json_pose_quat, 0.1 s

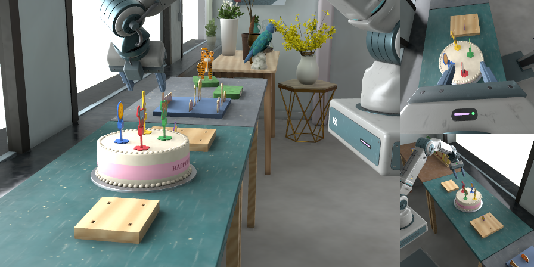R 628 31 235, -17 -69 -71, -97 24 0, 60. Camera 596 1168 429, -7 -96 -26, -100 7 0
{"arm": {"position": [0.628, 0.031, 0.235], "rotation": [0.300, 0.572, -0.726, 0.235], "gripper": 0.060}}

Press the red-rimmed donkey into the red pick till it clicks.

{"arm": {"position": [0.611, 0.036, 0.258], "rotation": [0.302, 0.571, -0.726, 0.235]}}
